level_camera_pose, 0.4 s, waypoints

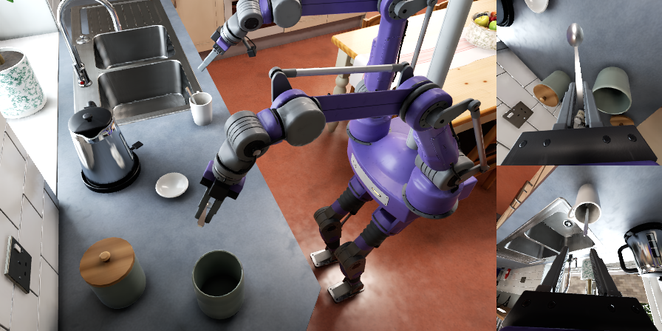R -144 606 1025, -61 76 20, -31 0 -95, 42. L -102 644 452, -41 91 -10, 89 38 -24, 12. Camera 839, 0 73 68, 100 1 0
R464652506439576520469500405042 L474661363459591490589538476012

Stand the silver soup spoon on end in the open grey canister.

L476644345455582464583523449000
